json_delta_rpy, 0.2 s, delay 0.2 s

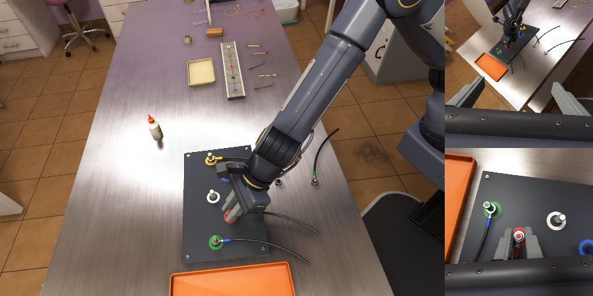R 613 -379 36, 50 -18 -85, -35 -94 -1, 19. L 404 6 308, 28 -75 -60, -93 -6 -36, 110. Camera 764 -116 654, -33 -54 -78, -77 63 -11

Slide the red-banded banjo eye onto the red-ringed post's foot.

{"right": {"position": {"x": -0.1, "y": 0.1, "z": -5.1}, "grip": 0.00}}
